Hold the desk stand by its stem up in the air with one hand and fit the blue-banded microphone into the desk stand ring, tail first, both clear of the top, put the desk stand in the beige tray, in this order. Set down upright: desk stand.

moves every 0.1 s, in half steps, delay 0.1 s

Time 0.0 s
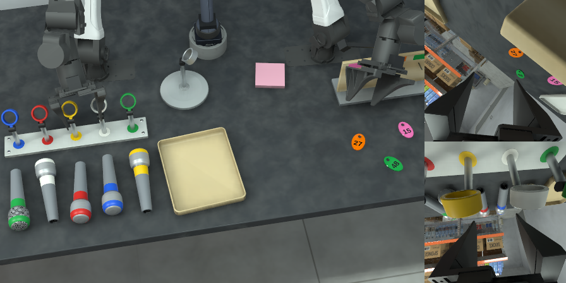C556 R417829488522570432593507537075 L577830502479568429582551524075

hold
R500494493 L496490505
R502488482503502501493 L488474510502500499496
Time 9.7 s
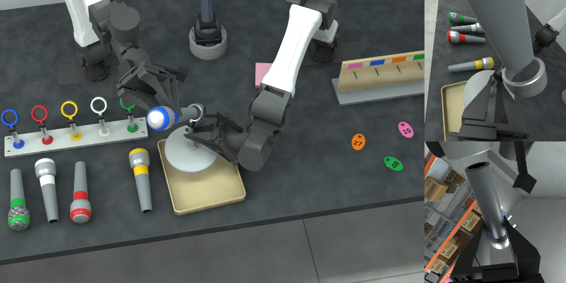C556 R473782459541511409574439526032 L476819474417552522519488597012

R509456513
R510454515
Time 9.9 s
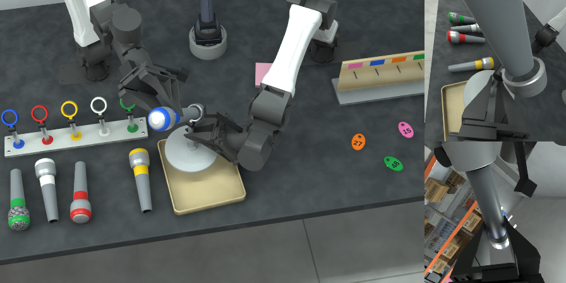C556 R474785460541511409574438525032 L476819474417552522519488597012

R511454517
R516460521484500482500
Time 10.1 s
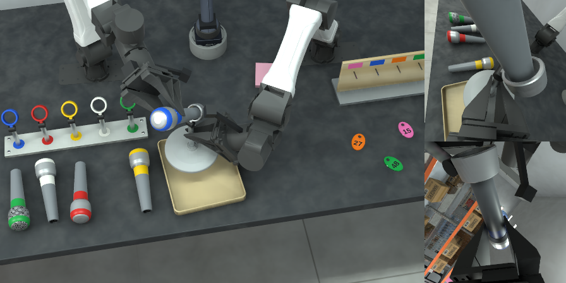C556 R475786462541511409574438525032 L476819474417552522519488597012

R521466525
R523470528
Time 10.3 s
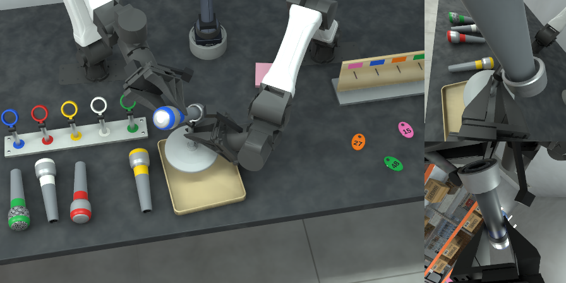C556 R476788463541511409574438526032 L476819474417552522519488597012

R522472531484502482500
R520468527485502481500
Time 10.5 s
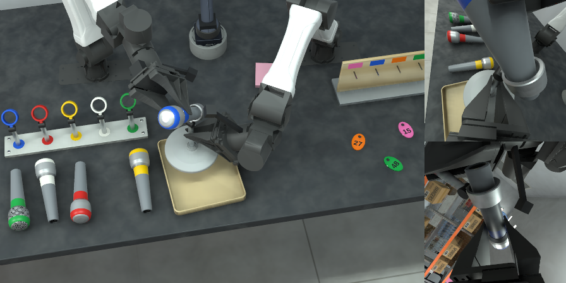C556 R478791466541511409574438526032 L476819474417552522519488597012

R518464524
R515460519
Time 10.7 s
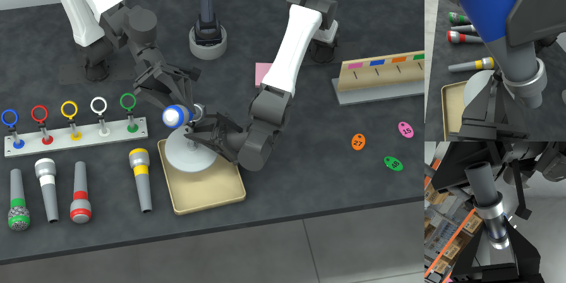C556 R480794469541511409574438525032 L476819474417552522519488597012

R514466517486500483500 L488378500486508540500
R513492516493500490500 L487364502483510547500
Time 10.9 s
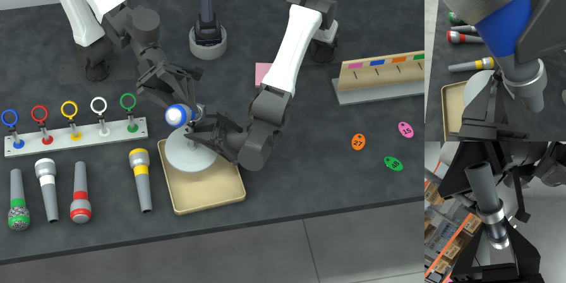C556 R481795470541511409574438525032 L476819474417552522519488597012

R511518517502500499500 L486350504481512551500
R513528520504498502500 L486348504
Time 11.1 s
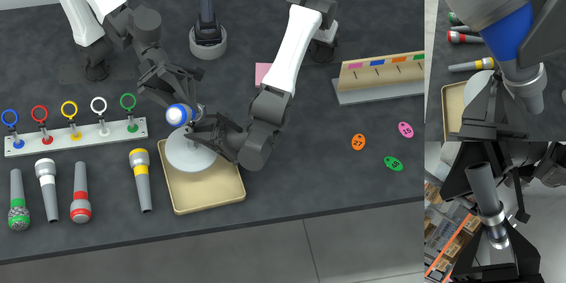C556 R481796471540510409574437525032 L476819474417552522519488597012

R512530518 L488348503
R507522510
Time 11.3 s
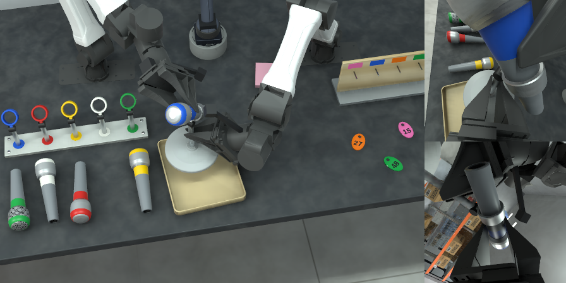C556 R481796471538510408574437524032 L476819474417552523519488597012

R501514502
R501512502506492506500
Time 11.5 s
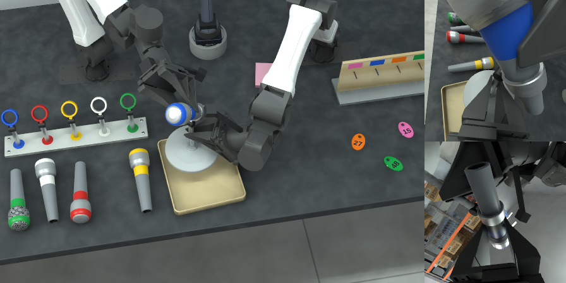C556 R481796471538509408574437524032 L476819474417552523519488597012

R503512505
hold
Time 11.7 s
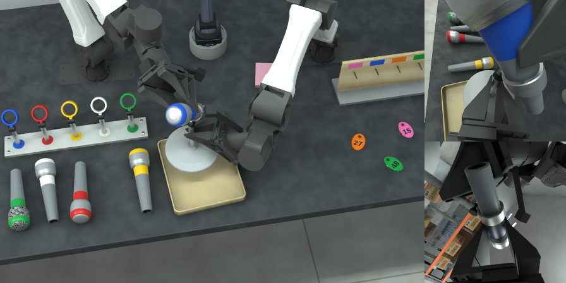C556 R481796471539510408574437525032 L476819474418552523519488597012

hold
R501506502504498502515 L487346502
R497502502501500502500
